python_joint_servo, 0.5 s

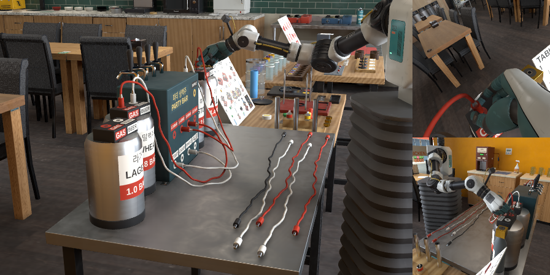R joints 27 56 70 42 -45 79, 570 -672 292, 76 29 -59, 29 -95 -9, 4, tips 16 34 124, 15 61 125, 6 45 63, -10 43 56, -22 42 51. Torso joints 360. Base. Camera 725 1386 630, -9 -95 -30, -100 9 0
arm.servo_j([0.476, 0.981, 1.216, 0.737, -0.788, 1.387])
arm.gripper.move(0.004)
arm.move_thumb(0.016, 0.034, 0.124)
arm.move_index(0.015, 0.061, 0.125)
arm.move_middle(0.006, 0.045, 0.063)
arm.move_ring(-0.010, 0.043, 0.056)
arm.move_little(-0.022, 0.042, 0.051)
torso.move(0.360)
base.move(0.000, 0.000, 0.000)

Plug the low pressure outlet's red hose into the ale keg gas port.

arm.servo_j([0.451, 0.971, 1.212, 0.716, -0.747, 1.390])
arm.gripper.move(0.000)
arm.move_thumb(0.018, 0.053, 0.117)
arm.move_index(0.019, 0.043, 0.118)
arm.move_middle(0.006, 0.046, 0.063)
arm.move_ring(-0.010, 0.043, 0.057)
